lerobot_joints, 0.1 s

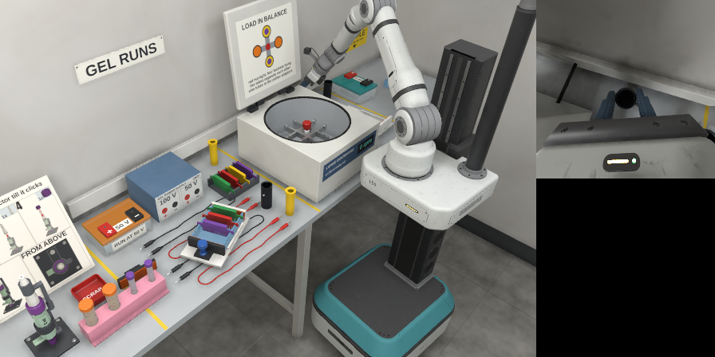R joints 110 47 95 67 28 73, -76 -656 116, 28 -52 -81, -88 -48 1, 37. Torso joints 537. Base. Camera 1206 674 1117, -49 -60 -63, -77 64 0
{"j1.pos": 110.1, "j2.pos": 46.6, "j3.pos": 95.5, "j4.pos": 67.4, "j5.pos": 28.4, "j6.pos": 72.7, "grip.pos": 34, "t1.pos": 537.2, "forward.pos": 0.0, "left.pos": 0.0, "turn_left.pos": 0.0}

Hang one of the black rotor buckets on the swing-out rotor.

{"j1.pos": 110.1, "j2.pos": 40.7, "j3.pos": 98.1, "j4.pos": 62.6, "j5.pos": 29.1, "j6.pos": 79.1, "grip.pos": 30, "t1.pos": 537.4, "forward.pos": 0.0, "left.pos": 0.0, "turn_left.pos": 0.0}
